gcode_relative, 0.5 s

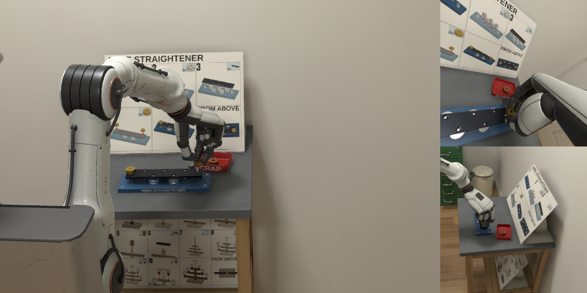R 683 -115 81, 0 1 -100, 85 -52 0, 16, tips 21 46 176, 34 84 178, 8 83 177, -14 61 80, -31 59 72. Camera -1057 -428 994, 89 13 -45, 12 -99 -4

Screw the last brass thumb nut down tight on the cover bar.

G91 G1 X0.3 Y0.6 Z-8.5 A0.0 B0.0 C0.0 S0.8
